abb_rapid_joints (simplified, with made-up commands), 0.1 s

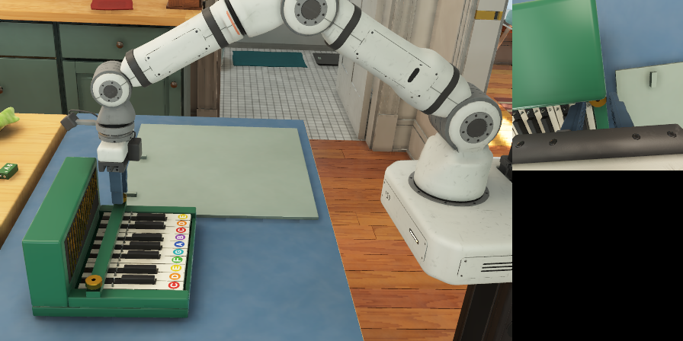R joints 1 52 68 0 60 7, 738 -13 960, 0 1 -100, -14 -99 0, 34. Torso joints 551. Camera 647 1046 1571, -15 -87 -47, -99 14 5
MoveAbsJ [1.2,52.3,67.7,0.3,60.2,6.9], v10, fine, tool0;
g_MoveTo 33.9;
Set_torso [550.6];

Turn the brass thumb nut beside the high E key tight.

MoveAbsJ [1.2,52.1,68.1,0.3,59.6,-22.1], v20, fine, tool0;
